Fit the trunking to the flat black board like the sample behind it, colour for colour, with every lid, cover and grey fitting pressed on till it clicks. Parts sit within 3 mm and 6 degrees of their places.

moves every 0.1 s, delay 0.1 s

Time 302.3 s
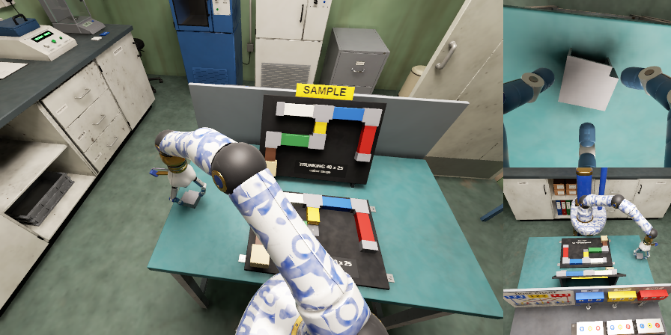C549 R444674366500600500554500584067t500459647i536521646m464521646e496577313

R500512500t500498500
R500508500
Rm499501500
hold
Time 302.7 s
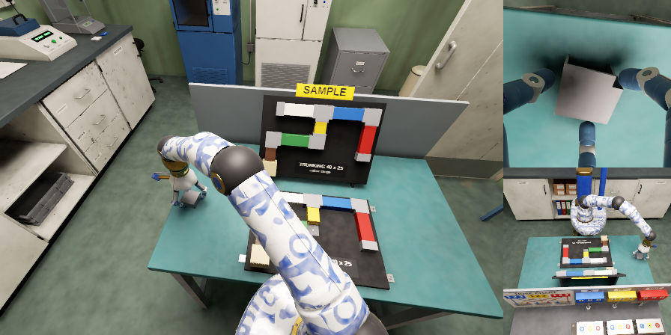C549 R444679366500600500554500584067t500458646i536521646m465520646e495579314

hold
R500501499t500505500i495497500m505497500
R500502499t500511500i490495500m510494500
R500502500t500512500i490494500
Rt500503499i496498499m503498499
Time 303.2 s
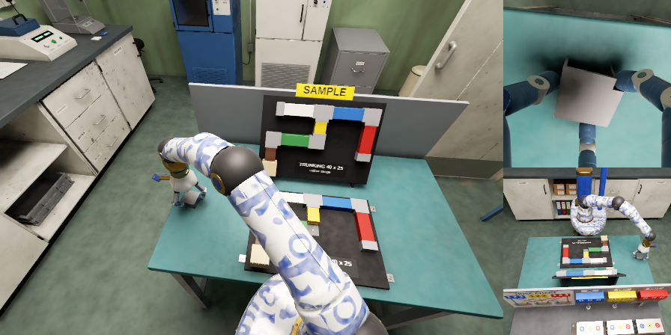C549 R444680366500600500554500584055t500465647i531518647m469518646e495579314

Rt500509496i487492495m513493495
Rt500517493i477486489m523487490
Rt500521492i473484487m527485488
Ri474485488
Rm525486489
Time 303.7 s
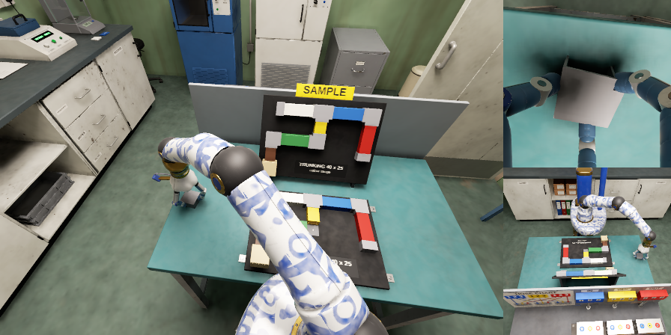C549 R444680366500600500554500584051t500466646i530517646m471517646e495580314

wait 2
R500490500
R502480499
R509471497500499500500
R518468495
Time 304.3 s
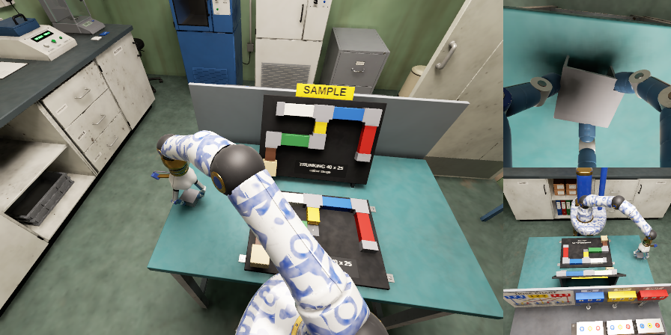C549 R444676366500600500554500584051t500466646i530517646m471517646e496577314

R534473491500499499500
R549482487500498499500
R557490485
R559496484499498499500
